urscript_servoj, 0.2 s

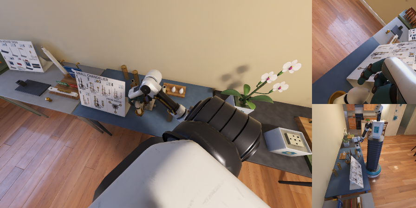R joints -1 25 128 46 -88 -23, 387 -223 983, 1 1 -100, 71 71 1, 20, tips 7 22 124, 24 70 126, 6 45 69, -10 42 62, -21 41 56. Torso joints 458. Base. Head -44 57. Camera 40 -53 1547, 39 -38 -84, -70 -72 0
servoj([-0.0157, 0.4361, 2.2282, 0.8099, -1.5427, -0.3952])
rq_move(201)
set_thumb([0.007, 0.022, 0.124])
set_index([0.024, 0.070, 0.126])
set_middle([0.006, 0.045, 0.069])
set_ring([-0.010, 0.042, 0.062])
set_little([-0.021, 0.041, 0.056])
set_torso([0.458])
set_base([0.000, 0.000, 0.0000])
set_head([-0.7734, 1.0000])

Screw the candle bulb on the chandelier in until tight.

rq_move(235)
set_thumb([-0.003, 0.032, 0.124])
set_index([0.033, 0.061, 0.125])
set_little([-0.022, 0.041, 0.056])
set_base([0.000, 0.000, -0.0002])
